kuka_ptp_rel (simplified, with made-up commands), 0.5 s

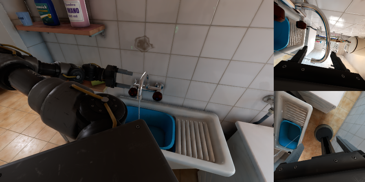R joints 157 -5 -117 97 -41 61 -156, 384 39 1307, 0 0 -100, 0 -100 0, 110. L joints 73 137 -110 118 15 49 161, 238 566 1147, 87 -46 -17, 12 -13 98, 78. Torso joints 786. Camera 81 79 1493, 29 72 -63, 93 -38 0

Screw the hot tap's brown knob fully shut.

R: PTP_REL {A1 0.04, A2 0.08, A3 0.07, A4 0.13, A5 0.00, A6 -0.05, A7 0.06}
L: PTP_REL {A1 11.03, A2 -2.75, A3 -19.00, A4 -2.29, A5 2.22, A6 -19.20, A7 -12.36}
L: GRIP(92.3)
